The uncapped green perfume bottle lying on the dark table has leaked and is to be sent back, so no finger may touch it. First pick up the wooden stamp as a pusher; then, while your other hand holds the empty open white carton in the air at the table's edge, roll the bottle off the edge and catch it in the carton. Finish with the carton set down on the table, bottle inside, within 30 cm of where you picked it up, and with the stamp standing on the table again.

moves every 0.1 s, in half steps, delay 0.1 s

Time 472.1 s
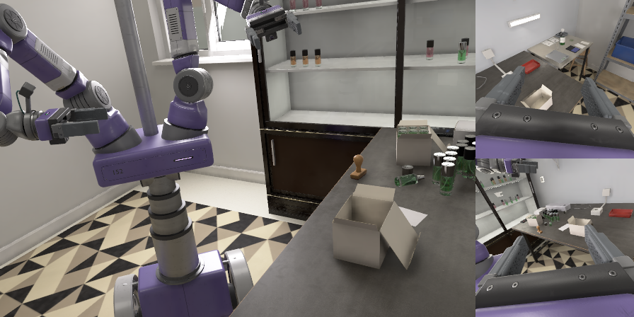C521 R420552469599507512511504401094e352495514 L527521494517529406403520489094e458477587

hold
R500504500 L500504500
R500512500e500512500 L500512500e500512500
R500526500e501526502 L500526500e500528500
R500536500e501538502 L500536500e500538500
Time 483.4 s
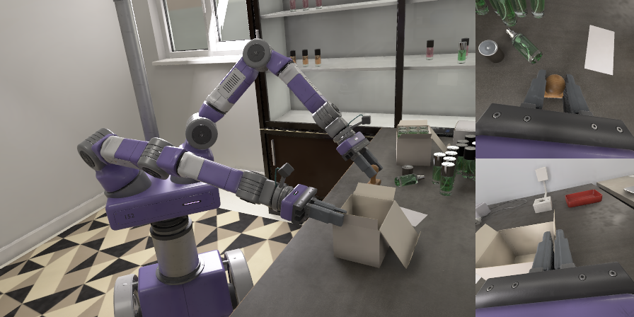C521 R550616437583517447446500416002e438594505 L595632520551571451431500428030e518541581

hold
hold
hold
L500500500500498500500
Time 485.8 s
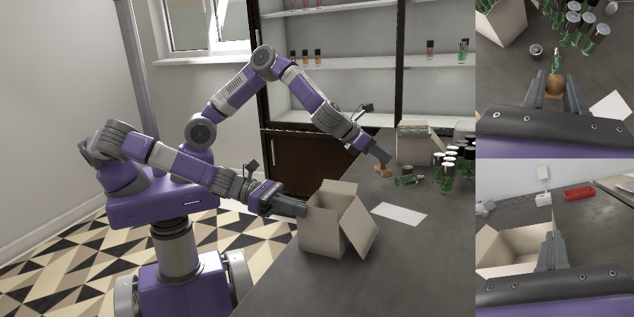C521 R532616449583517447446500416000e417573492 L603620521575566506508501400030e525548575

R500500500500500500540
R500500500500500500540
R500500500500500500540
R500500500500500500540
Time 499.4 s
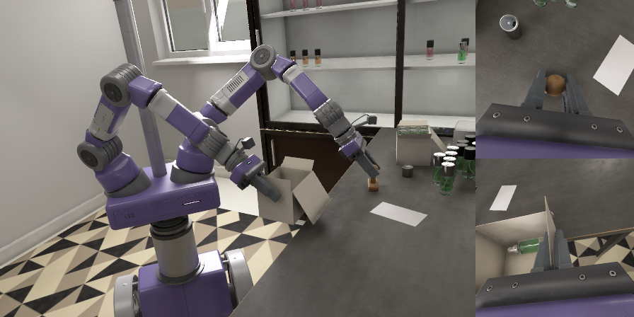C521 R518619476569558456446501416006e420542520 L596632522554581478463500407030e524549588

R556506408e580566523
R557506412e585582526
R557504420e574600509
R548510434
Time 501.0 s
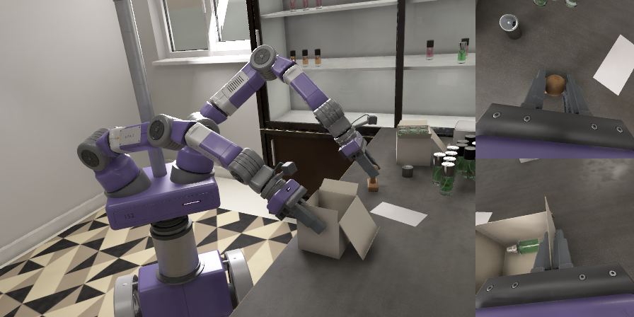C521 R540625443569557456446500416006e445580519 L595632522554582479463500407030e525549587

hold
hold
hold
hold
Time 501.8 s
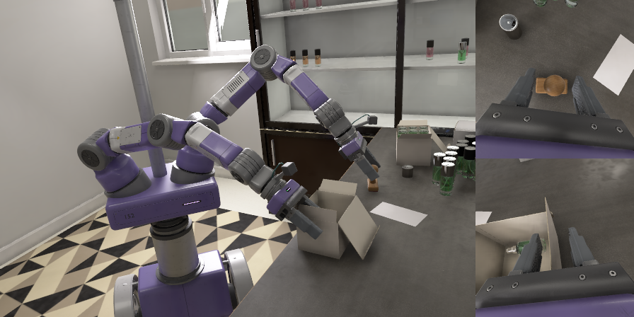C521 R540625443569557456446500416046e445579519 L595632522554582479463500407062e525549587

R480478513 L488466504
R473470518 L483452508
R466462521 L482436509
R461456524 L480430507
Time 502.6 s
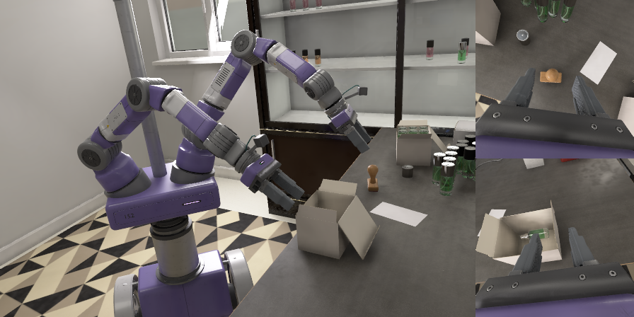C521 R525609453569557456446500416046e434551526 L589609524554582479463500407062e510535588

R478472514 Le494496499
R488486507
R494498502
hold
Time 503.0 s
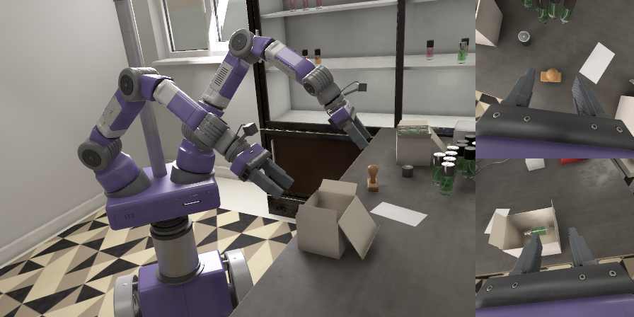C521 R521604455569557456446500416046e429544529 L589607524554582479463500407062e509534588

hold
hold
hold
hold
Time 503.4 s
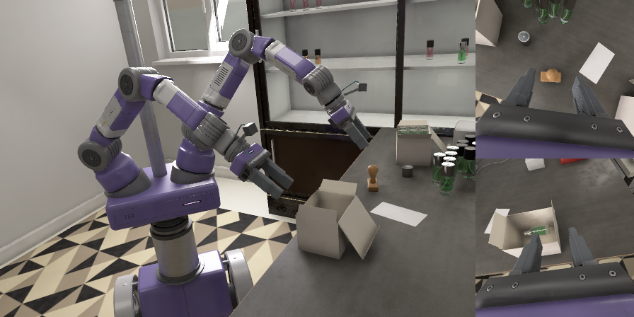C521 R521604455569557456446500416046e429544529 L589607524554582479463500407062e509534588

hold
hold
hold
hold
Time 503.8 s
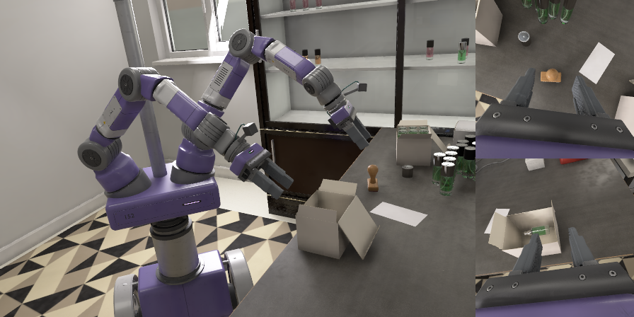C521 R521604455569557456446500416046e429544529 L589607524554582479463500407062e509534588

hold
hold
hold
hold
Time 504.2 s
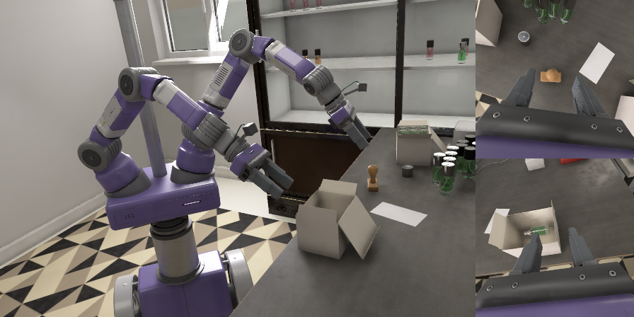C521 R521604455569557456446500416046e429544529 L589607524554582479463500407062e509534588

hold
hold
hold
hold
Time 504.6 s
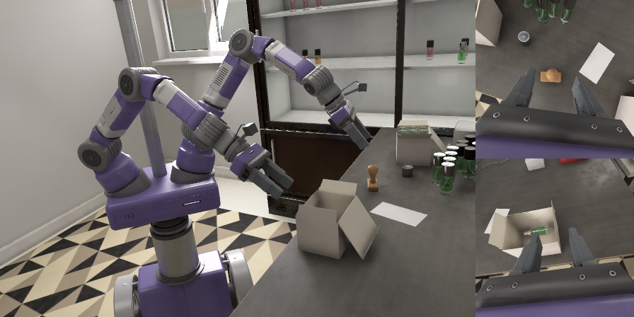C521 R521604455569557456446500416046e429544529 L589607524554582479463500407062e509534588

done
